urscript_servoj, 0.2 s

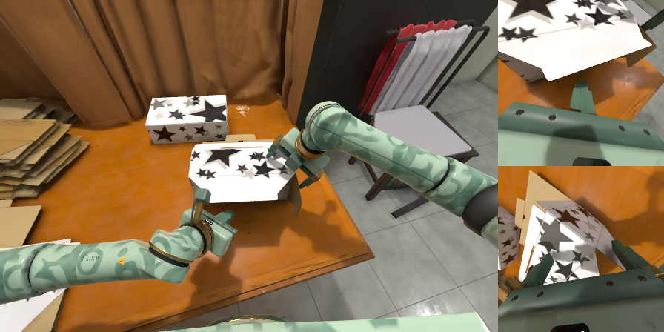R joints 54 36 -61 105 83 -97 130, 485 -124 157, 22 23 -95, -64 -69 -32, 110. L joints 41 37 -86 128 18 -78 83, 370 34 127, 62 -41 -67, -56 -83 -1, 0. Torso joints 364. Base. Head -3 53. Camera 131 -4 643, 60 -3 -80, -5 -100 0
servoj([0.9360, 0.6203, -1.0678, 1.8294, 1.4562, -1.6874, 2.2742]) # right
rq_move(0) # right
servoj([0.7197, 0.6504, -1.5042, 2.2263, 0.3216, -1.3549, 1.4559]) # left
rq_move(255) # left
set_torso([0.364])
set_base([0.000, 0.000, 0.0000])
set_head([-0.0512, 0.9206])

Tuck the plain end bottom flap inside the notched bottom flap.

servoj([0.9075, 0.6205, -1.0677, 1.8403, 1.4063, -1.6610, 2.3268]) # right
servoj([0.7941, 0.6901, -1.5407, 2.2666, 0.3992, -1.2978, 1.3780]) # left
